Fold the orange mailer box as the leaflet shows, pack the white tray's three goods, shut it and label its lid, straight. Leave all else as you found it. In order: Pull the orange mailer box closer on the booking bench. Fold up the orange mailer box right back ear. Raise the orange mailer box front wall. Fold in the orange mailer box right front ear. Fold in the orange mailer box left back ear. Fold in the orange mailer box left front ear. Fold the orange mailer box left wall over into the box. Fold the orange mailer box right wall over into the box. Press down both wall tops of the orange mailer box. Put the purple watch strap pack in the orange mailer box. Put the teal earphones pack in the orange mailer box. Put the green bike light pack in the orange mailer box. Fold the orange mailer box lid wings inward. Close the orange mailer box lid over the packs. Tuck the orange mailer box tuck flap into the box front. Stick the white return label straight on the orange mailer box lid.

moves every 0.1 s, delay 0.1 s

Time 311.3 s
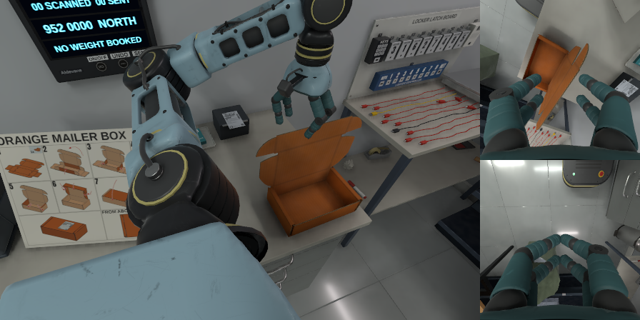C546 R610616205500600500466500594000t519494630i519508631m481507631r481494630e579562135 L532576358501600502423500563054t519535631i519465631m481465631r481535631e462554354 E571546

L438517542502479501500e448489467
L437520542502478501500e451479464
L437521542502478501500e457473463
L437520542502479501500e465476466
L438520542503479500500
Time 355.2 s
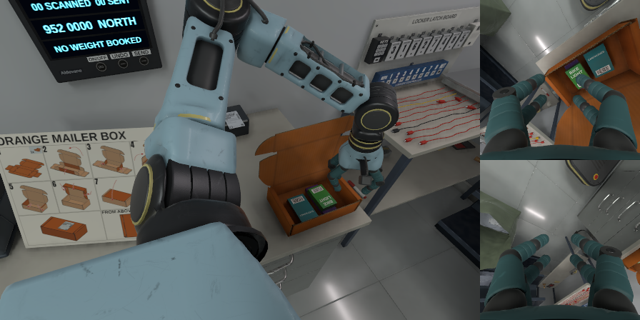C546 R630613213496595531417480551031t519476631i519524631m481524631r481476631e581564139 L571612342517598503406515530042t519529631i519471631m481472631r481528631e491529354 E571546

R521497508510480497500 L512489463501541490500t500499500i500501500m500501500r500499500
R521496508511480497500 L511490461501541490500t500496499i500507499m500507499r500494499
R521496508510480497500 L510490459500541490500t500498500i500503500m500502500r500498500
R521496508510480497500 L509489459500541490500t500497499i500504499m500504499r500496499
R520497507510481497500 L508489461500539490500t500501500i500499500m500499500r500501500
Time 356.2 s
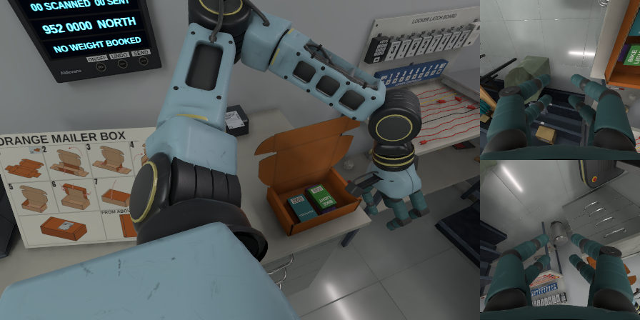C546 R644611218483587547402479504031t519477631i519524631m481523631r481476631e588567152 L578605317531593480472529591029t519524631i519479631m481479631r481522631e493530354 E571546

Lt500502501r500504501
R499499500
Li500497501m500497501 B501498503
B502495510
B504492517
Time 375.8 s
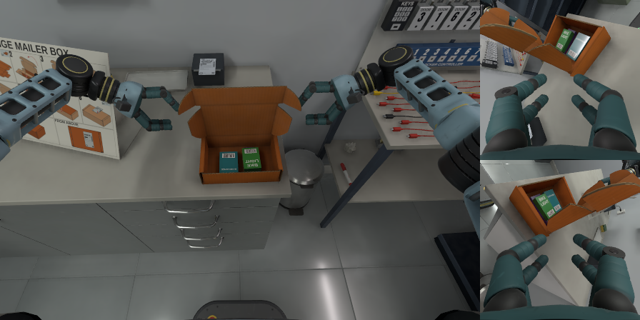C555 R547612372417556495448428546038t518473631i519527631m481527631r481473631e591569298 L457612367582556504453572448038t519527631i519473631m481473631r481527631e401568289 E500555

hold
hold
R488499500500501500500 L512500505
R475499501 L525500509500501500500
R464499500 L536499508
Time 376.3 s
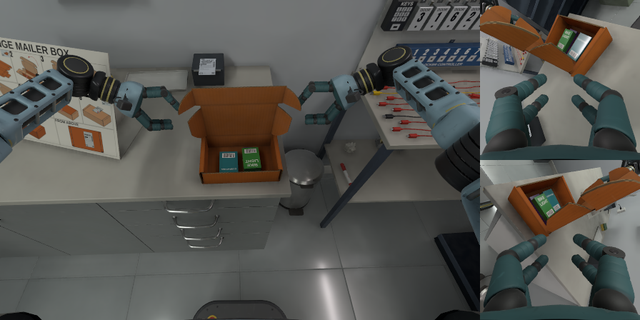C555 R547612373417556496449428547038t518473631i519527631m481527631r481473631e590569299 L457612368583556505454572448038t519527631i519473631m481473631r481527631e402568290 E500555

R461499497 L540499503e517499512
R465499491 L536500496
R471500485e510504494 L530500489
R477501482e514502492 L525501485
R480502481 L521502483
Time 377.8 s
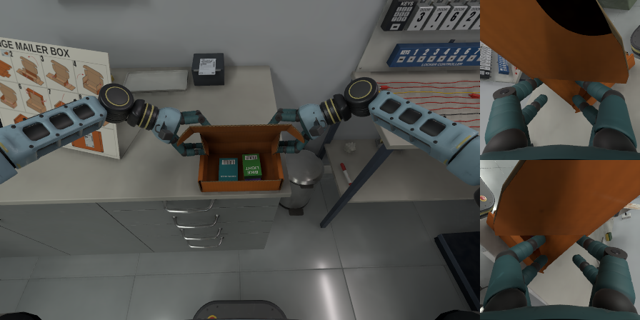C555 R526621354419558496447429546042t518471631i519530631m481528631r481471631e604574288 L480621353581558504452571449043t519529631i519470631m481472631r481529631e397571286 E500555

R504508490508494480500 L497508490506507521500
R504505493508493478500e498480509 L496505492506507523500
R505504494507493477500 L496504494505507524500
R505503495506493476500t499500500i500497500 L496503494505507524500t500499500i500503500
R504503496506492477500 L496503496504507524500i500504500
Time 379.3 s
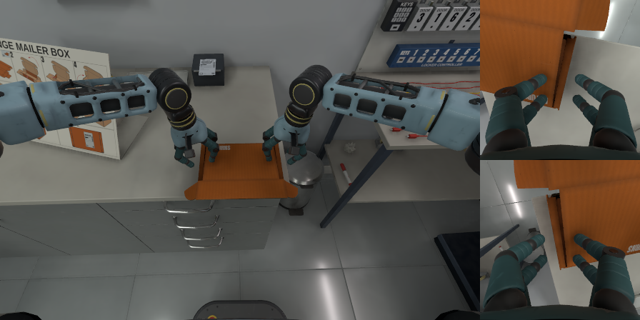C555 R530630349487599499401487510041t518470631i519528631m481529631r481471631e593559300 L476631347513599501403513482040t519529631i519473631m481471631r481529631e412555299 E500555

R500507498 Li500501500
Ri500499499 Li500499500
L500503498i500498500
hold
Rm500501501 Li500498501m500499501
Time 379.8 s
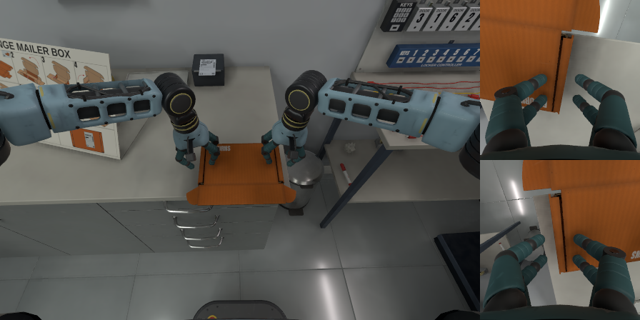C555 R530633349489599500401489506040t518470631i519527630m481528630r481471631e593560300 L476633347511599502402511485040t519529631i519473630m481471631r481529631e413556300 E500555

R500502498i500500501 L501502498i500497501
R500495498m500502501 L501496498
R501489496i500501500 L500490496i500496501
R504488485500499502500i500501500 L498488485500502498500
R507489471500499505500 L495489472501503495500i500499500
R509494457501498508500i500501500m500499500 L492494458501504492500i500501500
R511498450501498510500 L490498451502505490500m500501499
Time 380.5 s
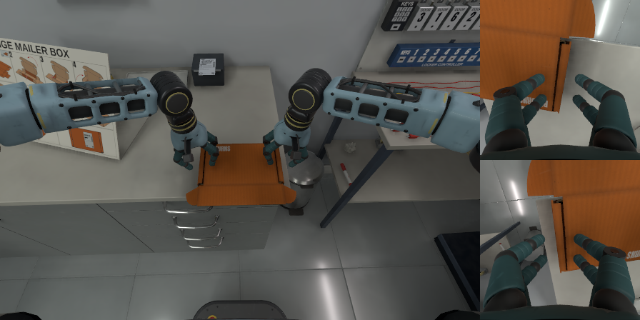C555 R531630345487599500401487506041t518470631i519528631m481530631r481471631e596559297 L475630343513599501402513486044t519529631i519470631m481470632r481529631e409554297 E500555

R511503452501498512500e538502469 L490503454501505488500
R510507458500498514500 L491507461501504486500
R507511472500499517500 L494512474501503483500e470509471
R504514484500499520500 L497514485501502480500
R502515493500499523500 L499514493501501478500
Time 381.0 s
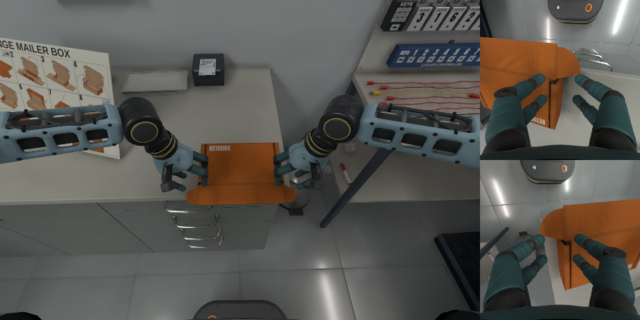C555 R534631329472596501404472503042t518470631i519529631m481529631r481471631e611560286 L472631328529596503405529492043t519529631i519471631m481471631r481529631e395556287 E500555

R501513497500500524500 L500512497501500477500
R500511498501500524500 L500511498502500476500
R498509499501500524500 L501509499502500476500
R495508499501500524500 L504508499502500476500
R493507500501500524500 L507507500502499476500
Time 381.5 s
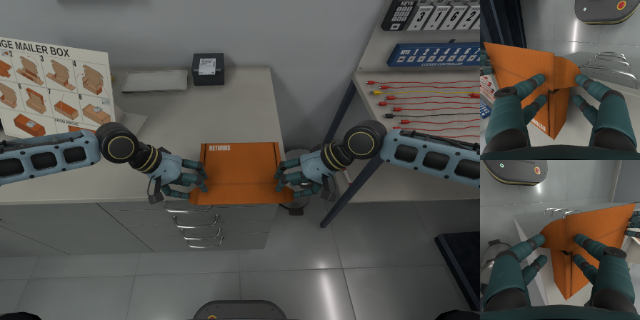C555 R534635327443582501418443502042t518470631i519529631m481529631r481471631e618565277 L473635326556582503418557494042t519529631i519471631m481471631r481529631e388562278 E500555

R490506500501500521500t500501500 L510506501502500479500
R489504501501500518500 L511505501502500482500
R490503500501500512500 L509503500502501488500
R494502500502500507500 L506502500
R497504499505500503500 L503504500506500497500
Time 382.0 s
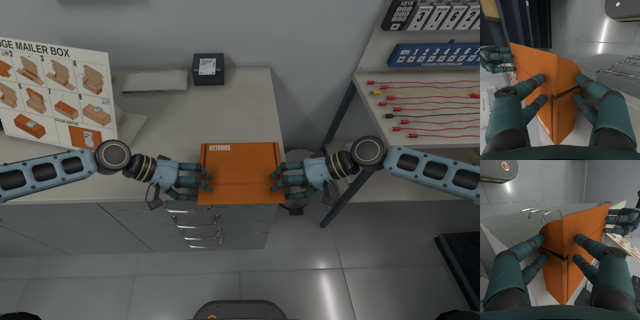C555 R530637328424564501436424501042t518470631i519529631m481529631r481471631e618572273 L477637327576564505436576496043t519529631i519471631m481471631r481529631e387569274 E500555

R498506499510499501500t501501500 L502506500510500499500t500499500
R498508500513499501500e501502496 L502508500514500500500
R498509500514499500500r500501501 L502509500514500501500r500499501
R498508500511500500500 L502508500511500501500
L502507500m500501501
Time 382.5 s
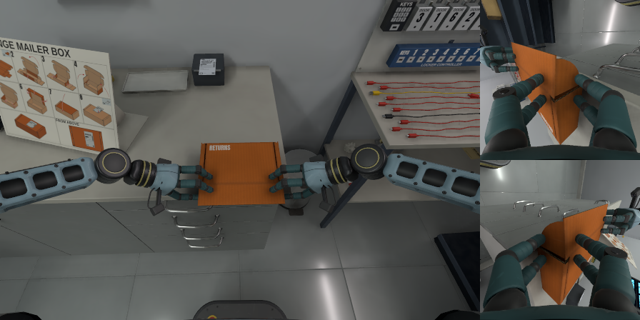C555 R529639329422562508438422492043t519471631i519530631m481530631r481470631e618573272 L477639328578562513438578505044t519529631i519469631m481470631r481530631e386571272 E500555

R498505500 L502506500i500504500
R498505500501500500500t499500501i500497501 Li500505499r500498500
R497505500500501501500i500496501m500497500 L503505500500499499500i500506499m500503500
R497505499500503502500m500496499r500502500 L504505499500497498500i500507499m500504500
R496505498500505503500i500494500 L504505498500495497500i500508500m500505500
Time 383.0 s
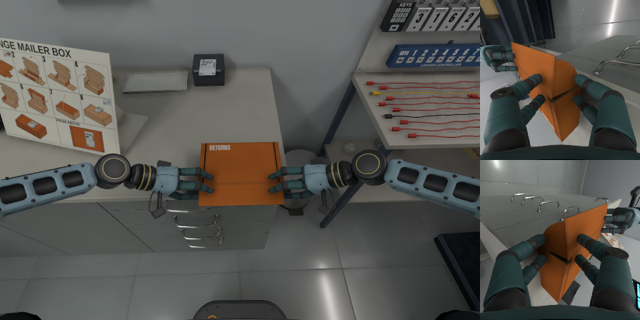C555 R530640329421560513439422488044t519471632i519532631m481532631r481470631e619574271 L477640329578560517438578509046t519529631i519467631m481468631r481530631e386572272 E500555

R495505498500506503500m500495499 L504505498500495497500i500509500
Rt500500499i500493500m500494499r500502500 L504505498500496498500t500501500i500509500m500506500
L504505499500498500500i500509500
R496503499499499496500i500493499m500493499 L504504499499501504500i500510500m500507499r500498500
R497502500498496492500i500495500m500496500r500503500 L503503500497504509500t500497499i500506499r500495499e504488515
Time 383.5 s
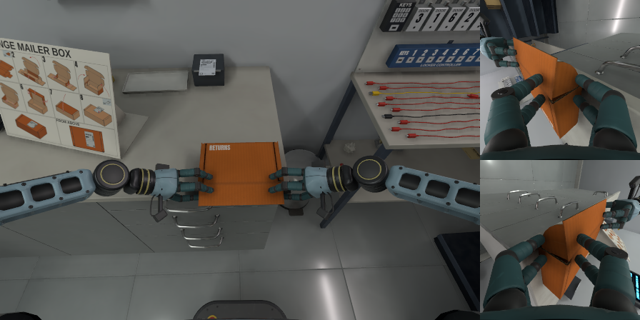C555 R529640329420557518441420491045t518470631i519532631m481532631r481471631e620574270 L477640329579557522441580507046t518530631i519468631m481469632r481530631e385573270 E500555

R498501501497495488500t501505499i500492499m500493499r500508499 L502502500497505512500t500493499i500509499m500510498r500490498
R500500501497494487500t501507499i500491499m500492499r500510498 L500501501497506514500
R500501501498496489500 Lt500496499
Rt500503500m500492499
R500504500502499495500 L500505500501501506500i500508499m500508499r500494499
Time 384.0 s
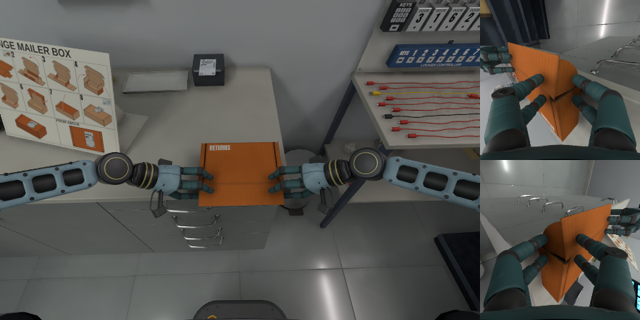C555 R529639329426566512433427489039t519475630i519531631m481530630r481473631e619571273 L477639328573566516432573508040t518525630i519469631m481470631r481526631e386568274 E500555

R499505500505500496500i500492499m500494499r500505499 L500506500505500505500t500501500i500506499m500506499r500497499
R500506500508501495500t500498500i500494499m500496500r500503500 L500507500507499505500t500505501i500502500m500501500r500504500
R499506500509501496500i500496499m500497500r500501500 L501507500508499505500i500503501r500505501
Rt500497500m500498500r500499500 L501507500506499504500i500505500r500506501
Rt500496501i500497501m500498501r500495501 Lr500502501
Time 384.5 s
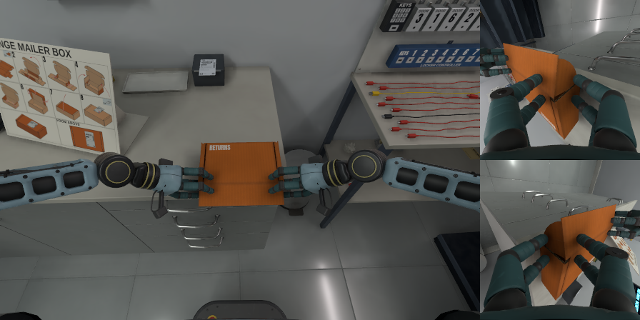C555 R530639330429569517429431485041t519475630i519532631m481531630r481475631e619570273 L477639329570569520429569512045t518528630i519467631m481469631r481527630e386567275 E500555

R500506501501500498500i500497501r500495501 Li500507500m500504500
Ri500496501r500495501 L501506501i500508501m500504501r500499500
R499505501i500495500m500497501r500499500 Li500509501m500505501
Ri500494500m500496501
Li500509500
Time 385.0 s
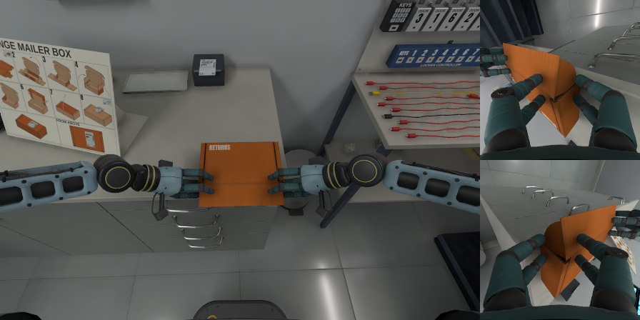C555 R530639330430568519429432482045t519471631i519532631m481531631r481470631e620570273 L477639329569568523428568514045t518529631i519468631m481469631r481529631e386566274 E500555

R499506501501500497500i500494500m500496501 L501507501500500503500i500510500
R500506501505502495500i500494500m500495501 L500507501505498505500i500510499m500505500
R500507500510505493500i500493500 L500508500510496508500i500510499
R499507499513506491500 L501508499514494510500i500511499
R499506499515507491500i500492499m500493500 L501508499515493510500m500506500
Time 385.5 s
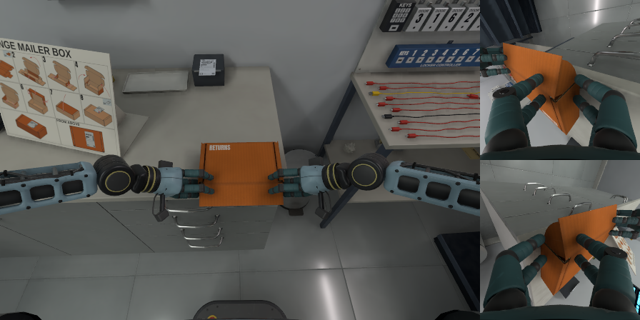C555 R530639330432569524427435481044t519471631i519531632m481532632r481471631e620569272 L477639329567569527426566516044t518529631i519468632m481469631r481529631e386566274 E500555

R498506500516507490500m500492500 L501508501516493511500i500512499
R499503502516507491500t500506500i500496500m500497500r500506500 L500505503516492511500t500496501i500505500m500503500r500495500
R505484501512506492500t500512500i500499500m500499500r500512500 L495493500512494509500i500502500m500501500
R510464500t500512500r500512500 L492480496507495507500t500496501i500501500r500495500
R509451505502503493500t500508500r500512500 L495475491502496508500t500495500i500501500r500495500
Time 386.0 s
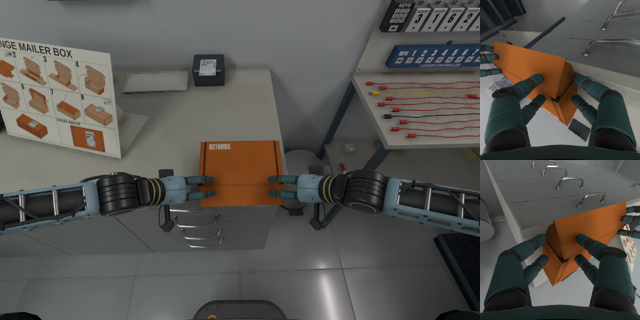C555 R530639329441568544419447475038t519476631i519531632m481532632r481475631e622571268 L476639328557568546418554521043t518526631i519467632m481468632r481526631e384571269 E500555

R502450509498502491500t500505498i500488498m500488498r500508498 L501477484499496510500t500494500i500501500r500495500
R490461520494503486500t500506497i500483496m500483496r500509496e486488536 L509485480496496513500t500494500r500495500e508498516
R480473532490504482500t500503500i500490500m500490500r500502500 L515493480495495515500t500494500r500495500
R473483543488504479500i500491501m500490501 L518498482493495516500t500494500r500495500
R469488548488505477500t500504499i500493498m500492498r500508498 L519500483493495517500t500494500r500495500
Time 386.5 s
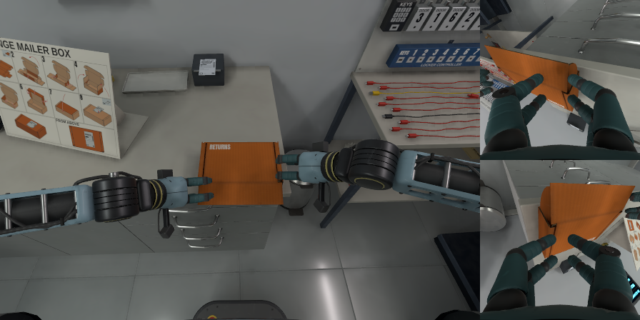C555 R530623334453577544412458480014t519487629i519518629m481519630r481489629e621565273 L477632322544576548411542516034t518518632i519468632m481470632r481520631e384569269 E500555

R464493551490505479500t500500501i500498501m500498501r500499501 L520500481493495517500t500494500r500495500
R460497553493505480500t500503499i500495498m500495498r500505498 L520500479493494517500t500500499r500495500
R456503555495506482500t500508497i500486495m500486495r500512495 L521499479493494517500r500495500
R454507557496506483500t500498501i500500501m500499501r500497501 L521499480493494517500t500493497i500510498m500510498r500493497
R454511558497506484500 L520500482493495517500t500491497i500512497m500512497r500492496
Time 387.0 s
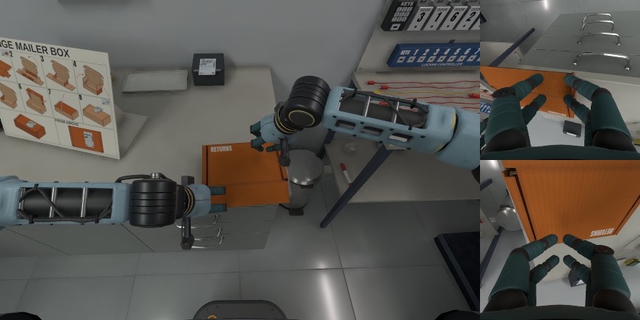C555 R517621354480592534402482490002t519491629i519509629m481510629r481494628e595564298 L484632314523588543403522506030t518514631i519468632m481470631r481513631e396575283 E500555

R457515554497506485500r500492503 L521501483493495516500t500497501i500504500m500504500r500499501
R468523537 L526504489494496513500i500504501m500503501r500502502
R481530516500503494500 L532507495496497510500i500502501m500502501
R492533499 L539511503i500504500m500504500e550507519
R499530492e495511497 L542514510i500505500m500505500e547507514
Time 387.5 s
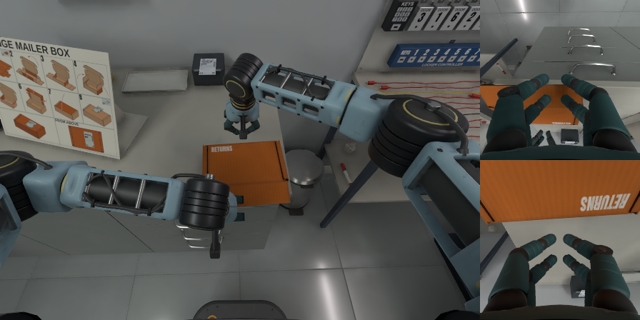C555 R503628371498596530400499497009t519487631i519513631m481512631r481487631e563565306 L493633309502594535400503498017t518510631i519477631m481478631r481510631e417579295 E500555

R502522491 L533516515i500505500m500504500
L519516519i500505500m500504500
R500505497 L507517521i500505500m500504500
L501517522i500505500m500504500
L500516524i500505500m500504500
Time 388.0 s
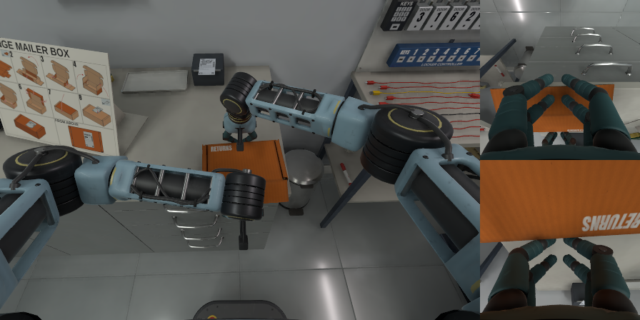C555 R502635370499595531400500498010t518487631i519513631m481512631r481487631e561568306 L503639315499594534400500497010t518510631i519483631m481484631r481510631e428581299 E500555

L499514525i500505500m500504500
Rt501501499 L500511525t500495497i500507497m500507497r500493497
Rt501502499 L499508522t500500499i500502500m500502500r500500501
L499505517t500501500
L499503511
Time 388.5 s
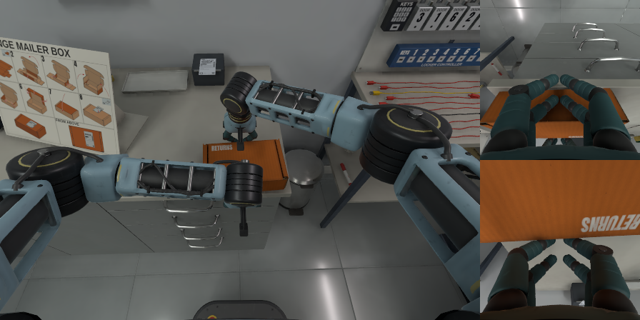C555 R502635371499595531400500497010t518486631i519513631m481512631r481487631e561568306 L504643323499594534400500497000t518507630i519491630m481491630r481508629e429582299 E500555

Lr500503503
Lm500500501r500504503
Rt502503499
Lr500505503
hold
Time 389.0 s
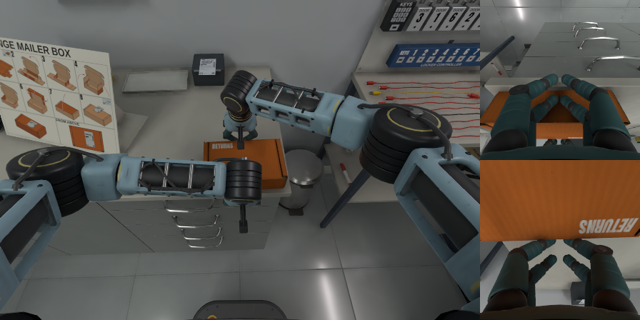C555 R503635371499595531400500497009t518487631i519513631m481512631r481487631e561568307 L504644324499594534400500497004t518510631i519490631m481490631r481508630e429582300 E500555

Lr500506503
R499503497 L499501505t500507500i500494500m500493500r500513503
R499491500t501501501 L499496496t500511500i500489500m500486500r500520503
R499478502i500501500 L496488484t500510500i500490500m500484500r500522503
R499466503501499501500t501500501 L486475475501501501500m500490500r500522503
R499460500501497501500t500499500 L476463470501503503500m500496500r500508500
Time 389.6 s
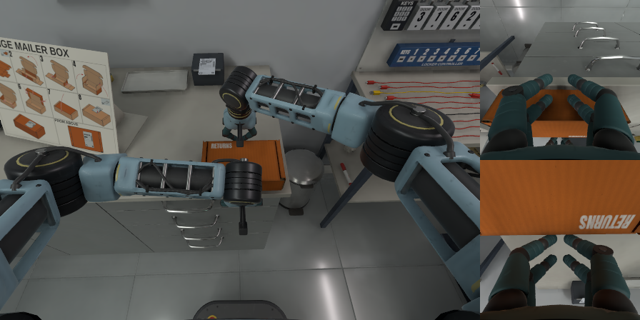C555 R502631371499595530400500498009t519488631i519513631m481512631r481487631e561567306 L503642321499594535400500498023t518520631i519481631m481478631r481524632e428582298 E500555

R500466495502491502500i500499500 L469457475504506508500m500502500r500496499
R500477490503484503500t499499500 L465458484506510512500r500492498
R501486487504479504500 L464463494507513516500r500493499e483471505
R501491485505476505500 L465468502508515518500
R501493482505475506500 L466475511508516519500
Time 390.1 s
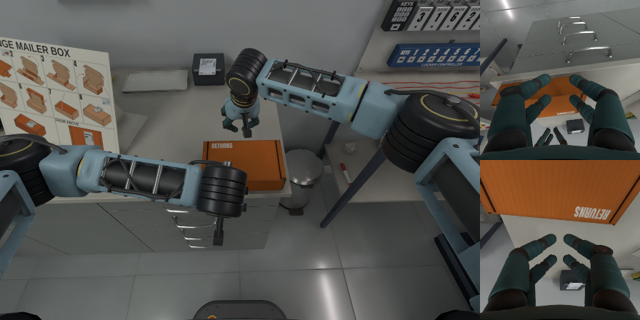C555 R502621369491594533402497481009t519487631i519513631m481513631r481487631e568563307 L491627315493591541401488508026t518521631i519479631m481478631r481523631e420575299 E500555

R501493480504475506500 L467481519509516519500
R501493479504475506500e530500493 L468487528509515519500
R500493480504475505500 L469492535509515519500
R500494481505475505500 L469495539509515518500
R500494481505475505500 L469496541509515518500
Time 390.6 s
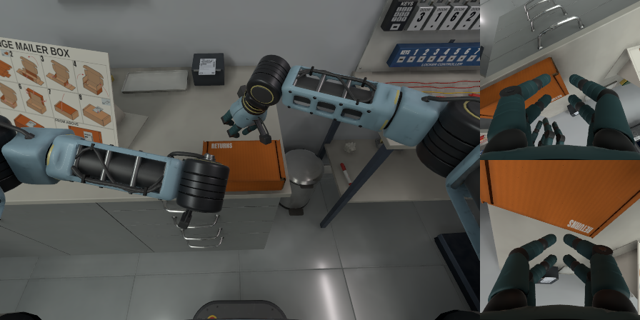C555 R502618362472590533414492449009t519487631i519513631m481513631r481487631e581563304 L478621325481582554411462526026t518521631i519479631m481479631r481521631e414565299 E500555

R501494480505475506500 L469497541509515518500
R500493480504474506500 L469497541509515518500
R500493480504474506500 L470497542509516518500
R500493481504474505500 L470497542509516518500
R500493481505475505500 L469498542509516519500
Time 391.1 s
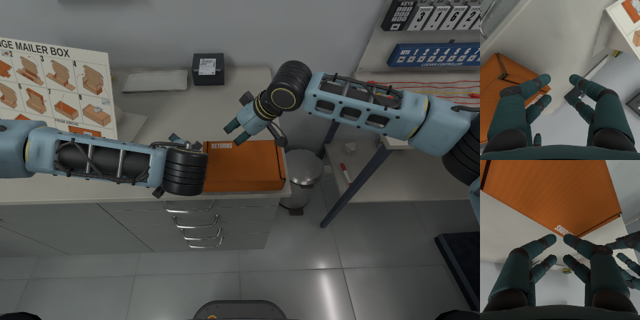C555 R501616354456586526437491423009t519487631i519513631m481513631r481487631e590564301 L466619342476570568429439537026t518521631i519479631m481479631r481521631e408559297 E500555

R500493481505475505500 L469498541509516518500e489488493
R500493481505475506500 L469499541509516518500
R500494481504475506500 L469500541509516518500
R500494481504475506500 L469501541509516518500
R500493481504474506500 L469502541509515518500
